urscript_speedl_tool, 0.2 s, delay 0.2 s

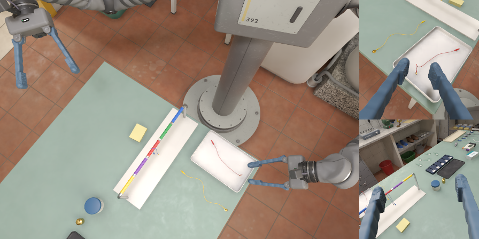R -338 617 303, 29 34 -90, -96 5 -29, 124. L 244 904 85, -81 59 3, 4 0 100, 36. Camera 988, 0 96 29, 100 0 0

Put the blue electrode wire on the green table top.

speedl(in_tool([0.000, 0.000, 0.000, 0.00, 0.00, 0.00]), a=5) # right
rq_move(0) # right
speedl(in_tool([0.002, 0.000, -0.003, 0.00, 0.00, 0.00]), a=5) # left
rq_move(181) # left
